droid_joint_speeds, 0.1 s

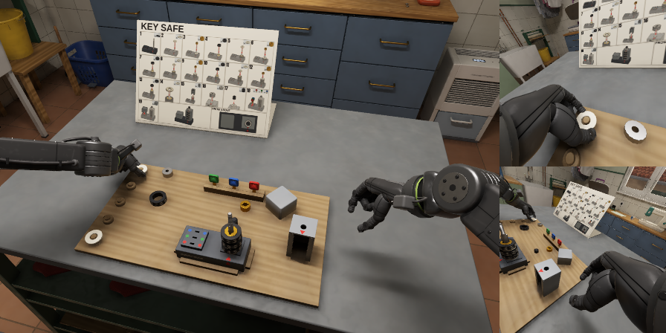R joints 103 73 -110 102 117 -44 -1, 508 -267 141, -17 37 -91, 91 42 0, 19, tips 12 17 105, 13 61 105, 5 36 62, -8 34 55, -17 32 50. L joints 94 47 -122 93 37 -48 132, 633 263 27, 32 -32 -89, -71 -71 0, 19, tips 13 -18 104, 13 -61 105, 5 -37 60, -8 -34 54, -18 -33 49. Torso joints 724. Base. Camera 82 -174 638, 70 18 -69, 24 -97 -1

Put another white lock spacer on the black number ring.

[0.00, 0.00, 0.00, 0.00, 0.00, 0.00, 0.00, 0.77, 0.000, 0.000, 0.000, 0.000, 0.000, 0.000, 0.000, 0.000, 0.000, 0.000, 0.000, 0.000, 0.000, 0.000, 0.000, 0.03, 0.02, 0.00, 0.02, 0.02, -0.01, -0.02, 0.95, 0.004, -0.009, -0.001, 0.000, 0.000, 0.000, 0.000, 0.000, -0.012, 0.000, 0.000, -0.015, 0.000, 0.000, 0.000, 0.000, 0.000, 0.000, 0.00]
